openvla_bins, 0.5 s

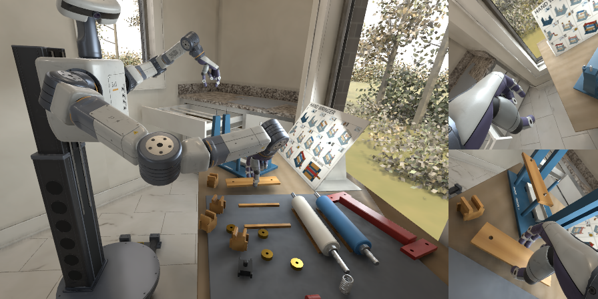R 102 104 831, -4 94 35, -14 -35 93, 46, tips 15 16 124, 24 77 126, 6 77 125, -10 40 60, -21 40 55. L -68 -335 1200, -4 94 34, -96 5 -27, 25, tips 15 -19 124, 15 -75 125, 6 -43 74, -10 -41 66, -22 -39 60. Base. Camera 1258, 4 -94 -35

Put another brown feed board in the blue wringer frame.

128 120 125 128 128 128 84 128 128 128 128 128 128 128 128 128 128 129 128 128 129 126 128 128 128 128 128 128 67 128 128 128 128 128 128 128 128 128 128 128 128 128 128 128 128 128 128
